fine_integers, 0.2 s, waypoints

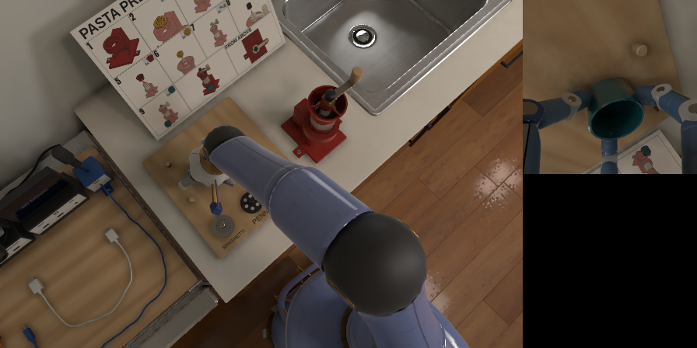R 554 101 950, 29 18 -94, 81 48 34, 52, tips 0 -29 146, 32 18 146, -32 18 146. Base. Camera 258 127 1759, 26 -15 -96, -59 -81 -3
55431,10112,94962,14464,25571,4505,5220,0,-2948,14578,3169,1829,14616,-3170,1755,14597,0,0,0

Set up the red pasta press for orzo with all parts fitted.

55431,10112,95162,14483,25588,4530,3780,0,-1546,14060,1125,689,13876,-1130,659,13857,-2,27,1
